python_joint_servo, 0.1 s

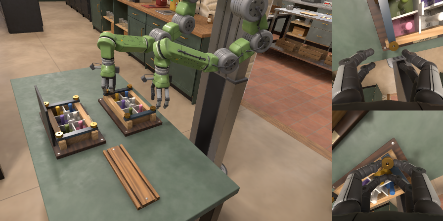R joints -3 2 52 47 136 125 -96, 552 -170 88, 0 0 -100, -57 -82 0, 18, tips 18 -17 146, 18 18 146, -18 5 143, -18 -6 142. L joints -17 -33 75 66 128 137 -142, 418 91 126, 1 0 -100, -29 -96 0, 62, tips 18 39 147, 18 -38 147, -18 -38 147, -18 38 147. Torso joints 832. Base. Camera 965 850 697, -51 -66 -55, -82 57 9
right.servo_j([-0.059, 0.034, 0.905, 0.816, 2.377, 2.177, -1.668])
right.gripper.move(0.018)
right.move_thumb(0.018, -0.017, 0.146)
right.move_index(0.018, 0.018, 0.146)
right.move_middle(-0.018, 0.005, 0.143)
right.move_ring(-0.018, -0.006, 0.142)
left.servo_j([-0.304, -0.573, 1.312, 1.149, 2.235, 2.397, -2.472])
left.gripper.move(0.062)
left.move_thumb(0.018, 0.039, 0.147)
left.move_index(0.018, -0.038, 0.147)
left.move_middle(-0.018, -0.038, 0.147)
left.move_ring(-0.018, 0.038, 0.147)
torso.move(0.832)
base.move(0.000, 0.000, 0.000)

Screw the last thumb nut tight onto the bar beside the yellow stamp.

right.servo_j([-0.069, 0.100, 0.804, 0.864, 2.367, 2.199, -1.131])
right.gripper.move(0.003)
right.move_thumb(0.018, 0.000, 0.139)
right.move_index(0.018, -0.005, 0.136)
right.move_middle(-0.018, -0.005, 0.138)
right.move_ring(-0.018, 0.005, 0.137)
left.servo_j([-0.172, -0.598, 1.401, 1.117, 2.171, 2.480, -2.524])
left.gripper.move(0.070)
left.move_thumb(0.018, 0.043, 0.147)
left.move_index(0.018, -0.043, 0.146)
left.move_middle(-0.018, -0.043, 0.146)
left.move_ring(-0.018, 0.043, 0.147)
